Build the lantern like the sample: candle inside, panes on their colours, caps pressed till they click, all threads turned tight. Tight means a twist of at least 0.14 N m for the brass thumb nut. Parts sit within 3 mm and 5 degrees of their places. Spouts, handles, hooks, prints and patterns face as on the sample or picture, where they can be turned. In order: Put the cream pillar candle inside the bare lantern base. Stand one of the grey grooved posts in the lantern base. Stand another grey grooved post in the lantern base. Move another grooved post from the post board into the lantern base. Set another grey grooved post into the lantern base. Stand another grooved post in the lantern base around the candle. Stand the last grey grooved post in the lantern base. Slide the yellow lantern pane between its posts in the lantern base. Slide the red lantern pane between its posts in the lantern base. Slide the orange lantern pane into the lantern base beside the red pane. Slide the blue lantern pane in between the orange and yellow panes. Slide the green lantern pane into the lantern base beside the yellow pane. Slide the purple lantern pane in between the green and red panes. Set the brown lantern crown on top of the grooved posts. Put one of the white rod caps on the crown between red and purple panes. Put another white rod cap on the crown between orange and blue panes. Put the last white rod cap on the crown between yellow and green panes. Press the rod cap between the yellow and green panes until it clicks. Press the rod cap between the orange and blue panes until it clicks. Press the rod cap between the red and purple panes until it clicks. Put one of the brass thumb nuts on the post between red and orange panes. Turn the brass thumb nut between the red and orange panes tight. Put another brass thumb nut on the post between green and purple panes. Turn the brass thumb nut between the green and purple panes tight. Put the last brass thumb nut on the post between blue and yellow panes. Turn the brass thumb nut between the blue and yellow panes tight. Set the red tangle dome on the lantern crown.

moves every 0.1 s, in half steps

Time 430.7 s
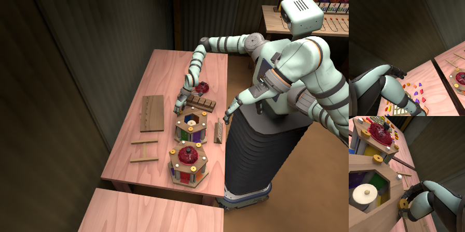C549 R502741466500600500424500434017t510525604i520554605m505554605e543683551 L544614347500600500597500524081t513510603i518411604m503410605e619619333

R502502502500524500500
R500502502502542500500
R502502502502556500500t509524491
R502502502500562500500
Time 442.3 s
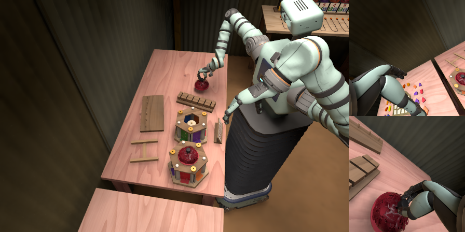C549 R541754556499600500420499559015t513527604i521554605m505555605e586656585 L544614347500600500597500524081t513510603i518411604m503410605e619619333

R451432460500482500500
R439436446500480500500
R432444438500480500500
R431450432500480500500
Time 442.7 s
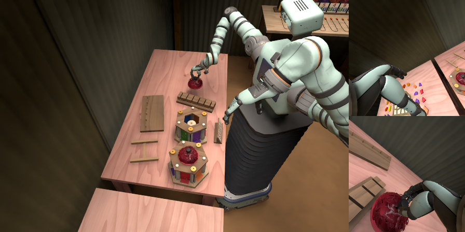C549 R527741544500600501412500547015t513527604i521554605m505555605e582653583 L544614347500600500597500524081t513510603i518411604m503410605e619619333

R435452426498482500500e461530489
R440454421498484502500
R442456418500484502500
R452460411500484500500
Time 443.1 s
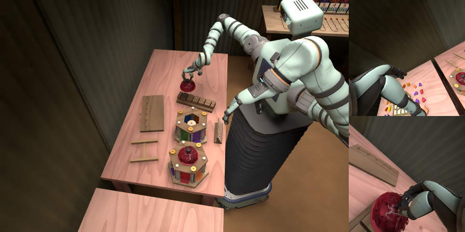C549 R515733529500600500407500537015t513527604i521554605m505555605e573662580 L544614347500600500597500524081t513510603i518411604m503410605e619619333

R459460407500484500500
R467462404500486502500
R476464402500488502500
R485464397500488502500
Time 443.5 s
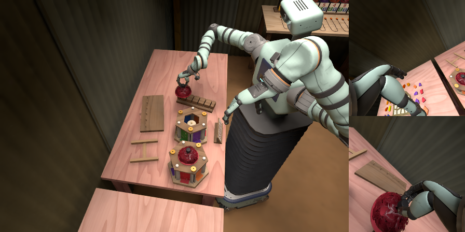C549 R507725505500600501403500525015t513527604i521554605m505555605e558672571 L544614347500600500597500524081t513510603i518411604m503410605e619619333

R493466397500488502500
R503470397500488500500
R514472395498488500500
R522476396498490502500
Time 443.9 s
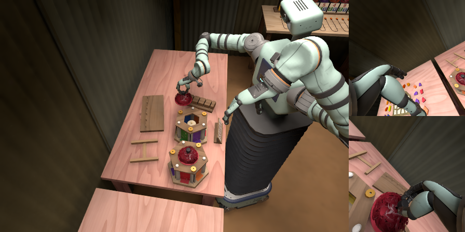C549 R507719482500600500401500517015t513527604i521554605m505555605e544677554 L544614347500600500597500524081t513510603i518411604m503410605e619619333

R528482397500490502500
R534490398500492500500
R539500404498492500500
R538516418498492500500i498492497
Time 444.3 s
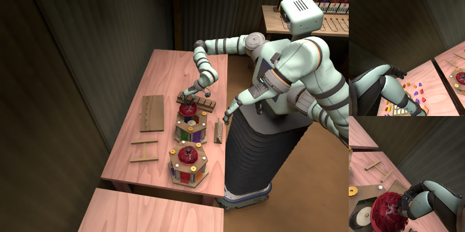C549 R513718462499600500401499511015t513527604i521554605m505555605e534678534 L544614347500600500597500524081t513510603i518411604m503410605e619619333

R532530439
R520532467498498500500
R508526491498498500500
R504512503
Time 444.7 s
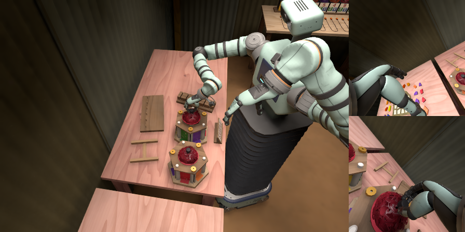C549 R518725453500600500400500509015t513527604i520554605m505555605e533683526 L544614346500600500597500524081t513510603i518411604m503410605e619619333

hold
R501498504
hold
hold
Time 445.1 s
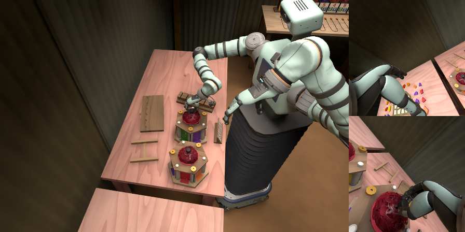C549 R518726453500600500400500509015t513527604i520554605m505555605e533684526 L544614347500600500597500524081t513510603i518411604m503410605e619619333

R504500501502502502500
R506504501502504502500
R506506501
R504508501
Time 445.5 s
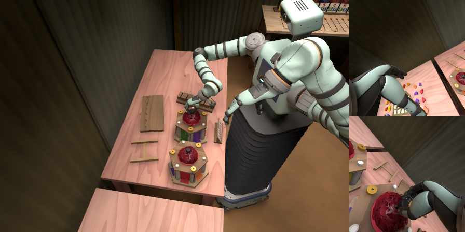C549 R518727453499600501401498510015t513527604i520554605m505555605e533684525 L544614347500600500597500524081t513510603i518411604m503410605e619619333

R502508502
R502506502
R502506502
R502506502
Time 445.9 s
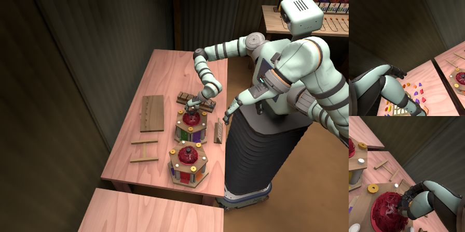C549 R518729453499600501401499510015t513527604i520554605m505555605e534686525 L544614347500600500597500524081t513510603i518411604m503410605e619619333

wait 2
R504500503t501513496i499493498m500493497
Rt501506499i499497499m500497499
Rt500499500i500501500m500501500
Rt500499500
Rt500499500i500502500m500502500
Rt500498500i500502500m500502500
